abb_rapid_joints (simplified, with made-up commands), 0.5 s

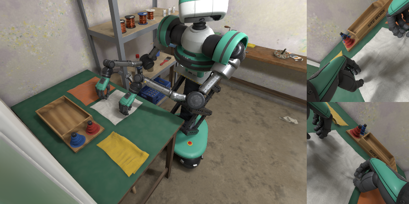R joints 20 29 3 100 40 -77 -17, 540 -314 805, 0 -1 -100, 94 35 0, 6, tips 15 37 123, 21 58 125, 4 59 124, -13 55 122, -28 57 110. L joints 51 -1 -63 85 4 -88 63, 510 -115 804, 1 1 -100, -100 0 -1, 21, tips 15 -29 125, 21 -66 126, 4 -64 126, -12 -65 122, -28 -67 109. Torso joints 226. Base. Camera 824 493 1488, -48 -55 -68, -74 67 -1
T_ROB_R: MoveAbsJ [20.3,28.6,2.9,100.4,40.1,-77.0,-17.0], v10, fine, tool0;
T_ROB_R: g_MoveTo 6.2;
T_ROB_R: Set_thumb [15.4,37.0,123.0];
T_ROB_R: Set_index [21.0,57.6,124.9];
T_ROB_R: Set_middle [4.1,58.8,124.3];
T_ROB_R: Set_ring [-12.6,54.7,121.9];
T_ROB_R: Set_little [-27.6,56.7,109.6];
T_ROB_L: MoveAbsJ [51.1,-1.1,-63.1,84.9,3.9,-88.4,62.7], v10, fine, tool0;
T_ROB_L: g_MoveTo 21.3;
T_ROB_L: Set_thumb [14.9,-28.7,124.5];
T_ROB_L: Set_index [20.8,-65.7,126.0];
T_ROB_L: Set_middle [4.0,-64.3,125.6];
T_ROB_L: Set_ring [-12.4,-64.8,121.8];
T_ROB_L: Set_little [-27.6,-66.6,109.3];
Set_torso [226.1];
Set_base [0.0,0.0,0.0];

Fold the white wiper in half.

T_ROB_R: MoveAbsJ [20.7,28.8,2.8,100.6,40.0,-77.8,-16.6], v10, fine, tool0;
T_ROB_R: g_MoveTo 20.0;
T_ROB_R: Set_thumb [15.4,29.0,124.0];
T_ROB_R: Set_index [21.0,64.6,124.9];
T_ROB_R: Set_middle [4.1,63.8,125.3];
T_ROB_R: Set_ring [-12.6,65.2,121.9];
T_ROB_R: Set_little [-27.8,67.2,108.8];
T_ROB_L: MoveAbsJ [51.9,-0.7,-63.3,85.3,5.1,-88.6,62.4], v10, fine, tool0;
T_ROB_L: g_MoveTo 20.4;
T_ROB_L: Set_thumb [14.9,-28.6,124.5];
T_ROB_L: Set_index [20.8,-64.8,124.8];
T_ROB_L: Set_middle [4.0,-64.2,125.6];
T_ROB_L: Set_ring [-12.4,-65.3,121.8];
T_ROB_L: Set_little [-27.4,-67.2,109.3];
Set_base [-0.1,0.0,0.0];
